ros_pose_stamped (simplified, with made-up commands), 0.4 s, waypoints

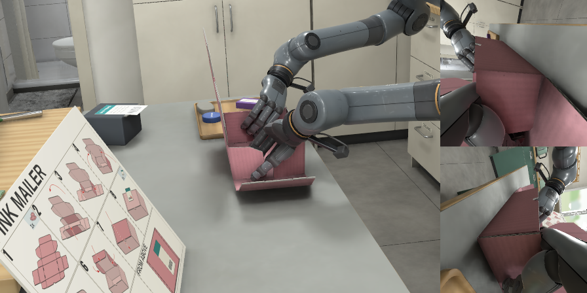R 471 -121 809, 65 9 -76, -2 99 10, 7, tips 18 35 123, 24 58 124, 6 59 124, -14 61 121. L 482 101 798, 67 1 -74, -1 100 1, 1, tips 11 -23 124, 23 -36 117, 6 -44 119, -13 -46 119. Base. Camera 555 1355 1321, 0 -94 -35, -100 3 -7
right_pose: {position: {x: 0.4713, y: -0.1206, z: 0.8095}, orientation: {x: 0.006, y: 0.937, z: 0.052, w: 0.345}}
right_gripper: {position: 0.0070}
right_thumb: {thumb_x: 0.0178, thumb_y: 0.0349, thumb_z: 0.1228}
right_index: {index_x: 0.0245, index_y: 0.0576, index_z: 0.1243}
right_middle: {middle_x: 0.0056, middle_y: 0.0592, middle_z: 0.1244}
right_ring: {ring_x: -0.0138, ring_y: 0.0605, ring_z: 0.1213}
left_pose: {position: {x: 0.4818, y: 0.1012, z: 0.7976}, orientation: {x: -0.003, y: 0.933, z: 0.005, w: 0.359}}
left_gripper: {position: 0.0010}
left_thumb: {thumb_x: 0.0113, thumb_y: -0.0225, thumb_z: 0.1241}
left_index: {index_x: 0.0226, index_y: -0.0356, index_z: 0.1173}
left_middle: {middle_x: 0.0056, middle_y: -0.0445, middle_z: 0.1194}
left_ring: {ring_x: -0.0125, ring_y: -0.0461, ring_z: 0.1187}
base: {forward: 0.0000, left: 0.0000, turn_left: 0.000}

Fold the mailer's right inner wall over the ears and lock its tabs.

right_pose: {position: {x: 0.4703, y: -0.1219, z: 0.7998}, orientation: {x: 0.000, y: 0.931, z: 0.054, w: 0.362}}
right_gripper: {position: 0.0114}
right_thumb: {thumb_x: 0.0179, thumb_y: 0.0322, thumb_z: 0.1231}
right_index: {index_x: 0.0245, index_y: 0.0607, index_z: 0.1244}
right_middle: {middle_x: 0.0056, middle_y: 0.0623, middle_z: 0.1245}
right_ring: {ring_x: -0.0138, ring_y: 0.0636, ring_z: 0.1214}
left_pose: {position: {x: 0.4818, y: 0.1023, z: 0.7895}, orientation: {x: -0.002, y: 0.928, z: 0.005, w: 0.373}}
left_gripper: {position: 0.0000}
left_thumb: {thumb_x: 0.0131, thumb_y: -0.0296, thumb_z: 0.1236}
left_index: {index_x: 0.0225, index_y: -0.0316, index_z: 0.1148}
left_middle: {middle_x: 0.0056, middle_y: -0.0443, middle_z: 0.1193}
left_ring: {ring_x: -0.0128, ring_y: -0.0463, ring_z: 0.1191}
